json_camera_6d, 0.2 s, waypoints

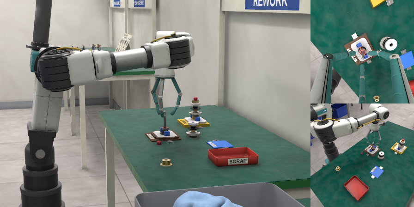R 39 38 2087, 0 98 19, 69 14 -71, 48, tips 0 -30 200, 25 15 199, -27 16 199. Camera 533, 0 -98 -19
{"arm": {"position": [0.039, 0.038, 2.087], "rotation": [0.720, -0.134, 0.681, 0.694, 0.136, -0.707], "gripper": 0.048, "thumb": [0.000, -0.030, 0.200], "index": [0.025, 0.015, 0.199], "middle": [-0.027, 0.016, 0.199]}}

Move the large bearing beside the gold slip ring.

{"arm": {"position": [0.040, 0.075, 2.094], "rotation": [0.720, -0.133, 0.681, 0.694, 0.136, -0.707], "gripper": 0.040, "thumb": [0.000, -0.025, 0.200], "index": [0.022, 0.013, 0.199], "middle": [-0.023, 0.014, 0.199]}}
